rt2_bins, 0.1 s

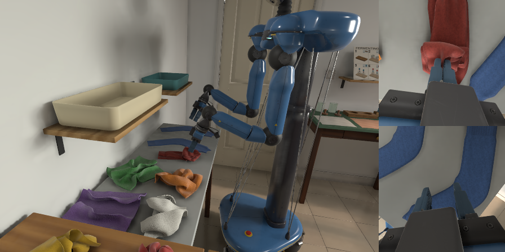R 458 -218 99, 43 31 -85, 57 -82 -1, 44. L 457 165 56, 37 -7 -93, -18 -98 0, 6. Base. Camera 433 1207 577, 3 -94 -35, -100 -5 2

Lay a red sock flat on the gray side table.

0 128 128 128 128 128 128 137 125 132 134 128 128 117 244 128 128 128
